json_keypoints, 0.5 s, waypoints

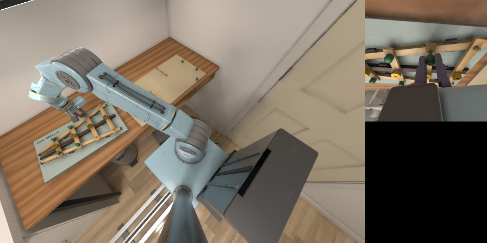R 621 297 948, -1 0 -100, 15 -99 0, 16. Base. Camera -17 140 1546, 30 -32 -90, -72 -69 0
{"arm": {"points": [622.1, 296.5, 1067.7, 618.4, 314.3, 947.7, 623.9, 278.9, 947.6]}, "base": [0.0, 0.0, 0.000]}

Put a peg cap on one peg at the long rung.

{"arm": {"points": [622.3, 295.8, 1054.5, 619.7, 306.1, 934.6, 622.9, 286.0, 934.5]}, "base": [0.0, 0.1, 0.000]}
